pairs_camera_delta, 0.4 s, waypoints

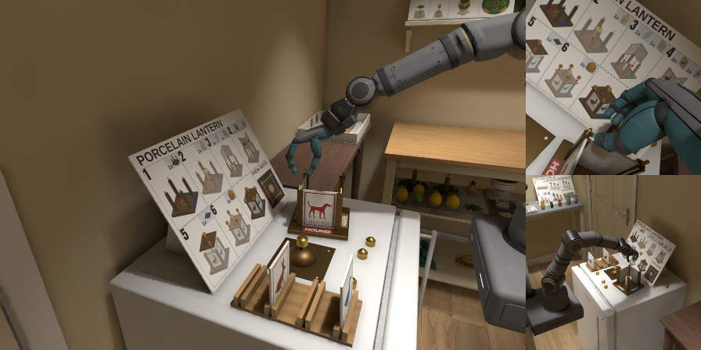R 92 -12 773, -13 98 18, -93 -18 31, 22, tips 12 22 104, 18 57 106, 3 57 105. Base. Camera 459, -3 -92 -40

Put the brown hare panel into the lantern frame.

position x=-43 y=+82 z=-147 rotation rx=+1.2 ry=+3.6 rz=-1.5 thumb thumb_x=+0 thumb_y=+0 thumb_z=+0 index index_x=+1 index_y=+0 index_z=+0 middle middle_x=+0 middle_y=+0 middle_z=+0 | base forward=+0 left=+0 turn_left=+0.0
